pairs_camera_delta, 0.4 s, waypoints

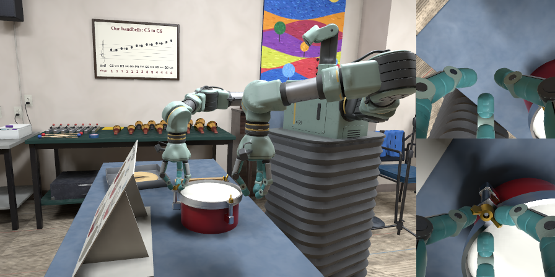R -107 158 980, -2 98 18, 92 -5 38, 22, tips 0 -19 147, 17 9 147, -17 10 147. L 119 136 750, -2 98 18, -100 -2 -3, 21, tips 0 19 147, 16 -9 146, -17 -9 147. Base. Camera 462, 2 -98 -18

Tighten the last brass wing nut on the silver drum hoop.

R: position x=-10 y=+1 z=-3 rotation rx=-1.6 ry=+63.2 rz=+11.7 grip=+1 thumb thumb_x=+0 thumb_y=-1 thumb_z=+0 index index_x=-1 index_y=+1 index_z=+0 middle middle_x=+0 middle_y=+0 middle_z=+0 | L: position x=+0 y=-1 z=+1 rotation rx=-0.1 ry=+0.0 rz=+0.0 thumb thumb_x=+0 thumb_y=+0 thumb_z=-1 index index_x=+0 index_y=+0 index_z=+0 middle middle_x=+0 middle_y=-1 middle_z=+1 | base forward=+0 left=+0 turn_left=+0.0
